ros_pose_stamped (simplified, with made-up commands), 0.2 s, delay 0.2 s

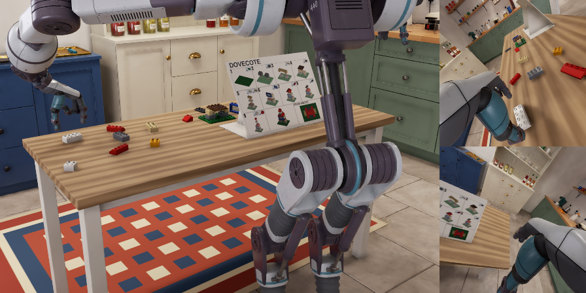R 406 -489 352, 0 0 -100, 100 0 0, 119, tips 21 -14 152, 30 130 154, 6 130 155. L 552 704 70, 1 -1 -100, -55 83 -1, 56, tips 22 -6 153, 21 -110 155, 8 -54 93. Base. Camera -1159 608 594, 90 -25 -35, -26 -97 0
right_pose: {position: {x: 0.4057, y: -0.4893, z: 0.3519}, orientation: {x: 0.707, y: 0.707, z: 0.001, w: 0.001}}
right_gripper: {position: 0.1190}
right_thumb: {thumb_x: 0.0213, thumb_y: -0.0136, thumb_z: 0.1519}
right_index: {index_x: 0.0300, index_y: 0.1296, index_z: 0.1536}
right_middle: {middle_x: 0.0057, middle_y: 0.1303, middle_z: 0.1545}
left_pose: {position: {x: 0.5522, y: 0.7035, z: 0.0704}, orientation: {x: -0.289, y: 0.957, z: -0.005, w: 0.003}}
left_gripper: {position: 0.0559}
left_thumb: {thumb_x: 0.0216, thumb_y: -0.0058, thumb_z: 0.1533}
left_index: {index_x: 0.0214, index_y: -0.1100, index_z: 0.1548}
left_middle: {middle_x: 0.0085, middle_y: -0.0542, middle_z: 0.0928}
base: {forward: 0.0000, left: 0.0000, turn_left: 0.000}

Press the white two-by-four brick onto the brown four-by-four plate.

right_pose: {position: {x: 0.4055, y: -0.4894, z: 0.3519}, orientation: {x: 0.707, y: 0.707, z: 0.001, w: 0.001}}
left_pose: {position: {x: 0.5531, y: 0.7029, z: 0.0463}, orientation: {x: -0.283, y: 0.959, z: -0.005, w: 0.003}}
left_gripper: {position: 0.0490}
left_thumb: {thumb_x: 0.0216, thumb_y: -0.0108, thumb_z: 0.1533}
left_index: {index_x: 0.0214, index_y: -0.1060, index_z: 0.1548}
left_middle: {middle_x: 0.0077, middle_y: -0.0541, middle_z: 0.0929}
base: {forward: 0.0000, left: 0.0001, turn_left: 0.000}
